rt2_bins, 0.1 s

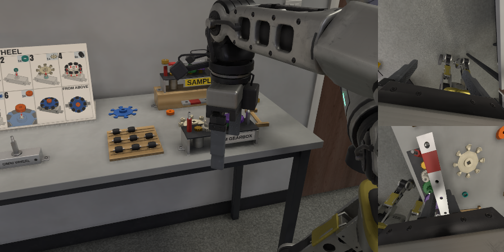R 460 -199 151, 0 0 -100, 58 -81 0, 26. L 317 251 257, 0 0 -100, 0 -100 0, 110. Base. Camera 214 725 542, 31 -83 -46, -94 -34 0

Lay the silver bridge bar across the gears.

0 125 131 127 128 128 128 219 128 128 128 128 128 128 0 128 128 128
